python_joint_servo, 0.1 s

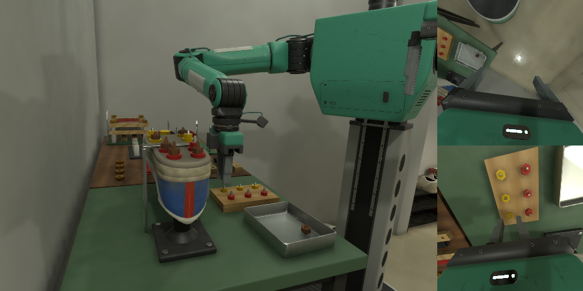R joints 81 40 -100 108 -102 78 -85, 530 -158 62, 1 0 -100, 41 91 0, 28. L joints 114 57 -102 122 105 -90 63, 473 252 295, -1 0 -100, 0 100 0, 110. Torso joints 647. Camera 1001 299 286, -68 -70 -21, -72 69 4
right.servo_j([1.417, 0.697, -1.739, 1.893, -1.783, 1.354, -1.491])
right.gripper.move(0.028)
left.servo_j([1.993, 0.989, -1.787, 2.121, 1.841, -1.574, 1.106])
left.gripper.move(0.110)
torso.move(0.647)

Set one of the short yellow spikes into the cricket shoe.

right.servo_j([1.406, 0.693, -1.744, 1.889, -1.794, 1.346, -1.489])
